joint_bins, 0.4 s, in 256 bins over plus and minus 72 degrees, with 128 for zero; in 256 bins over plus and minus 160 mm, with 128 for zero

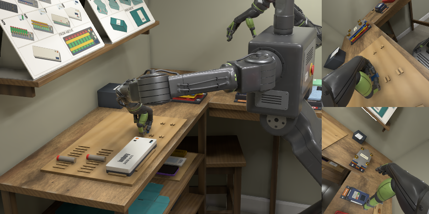R joints -40 75 91 136 98 -102 32, 267 -381 266, 0 0 -100, 100 0 0, 96, tips 15 -12 123, 21 106 124, 4 106 125, -13 107 122, -28 104 102. L joints 88 45 -107 92 120 -45 -55, 475 129 7, 0 0 -100, -8 100 0, 3, tips 17 -33 107, 18 -59 109, 6 -43 74, -10 -40 66, -21 -39 59. Torso joints 348. Base. Camera -308 1585 721, 41 -84 -35, -90 -43 -3

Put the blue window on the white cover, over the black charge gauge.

128 128 128 128 128 128 128 255 128 128 128 128 128 128 128 128 128 128 128 128 128 128 128 130 130 127 131 126 129 133 0 129 127 126 129 128 126 128 128 124 128 129 125 128 128 125 128 128 128 128
